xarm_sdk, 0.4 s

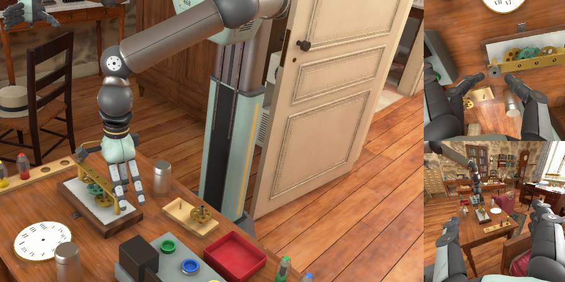R 536 -347 358, 41 91 -7, 91 -40 8, 126, tips 0 -75 145, 23 74 147, 0 74 147, -23 74 147. L 628 269 137, -1 -1 -100, -25 -97 1, 36, tips 0 28 145, 23 -103 129, 0 -26 147, -23 -103 129. Base. Camera 1090 978 791, -64 -57 -52, -71 70 10
right.set_servo_cartesian([535.7, -347.1, 357.5, 129.9, -83.8, 116.1])
right.set_gripper_position(850)
right.move_thumb(0.0, -75.3, 145.1)
right.move_index(23.0, 73.6, 146.7)
right.move_middle(0.0, 73.6, 146.7)
right.move_ring(-23.0, 73.6, 146.7)
left.set_servo_cartesian([628.5, 268.7, 136.6, 179.6, 0.2, -14.3])
left.set_gripper_position(245)
left.move_thumb(0.0, 28.1, 145.0)
left.move_index(23.0, -102.6, 129.2)
left.move_middle(0.0, -25.9, 146.7)
left.move_ring(-23.0, -102.6, 129.2)
base.move(0.0, 0.0, 0.0)

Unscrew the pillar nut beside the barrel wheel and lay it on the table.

right.set_servo_cartesian([535.9, -346.9, 357.5, 129.9, -83.7, 116.1])
left.set_servo_cartesian([629.5, 268.3, 116.9, 179.6, 0.1, -15.0])
left.set_gripper_position(235)
left.move_thumb(0.0, 27.4, 145.0)
left.move_index(23.0, -102.5, 128.2)
left.move_middle(0.0, -25.1, 146.7)
left.move_ring(-23.0, -102.5, 128.2)
base.move(0.1, -0.2, 0.0)
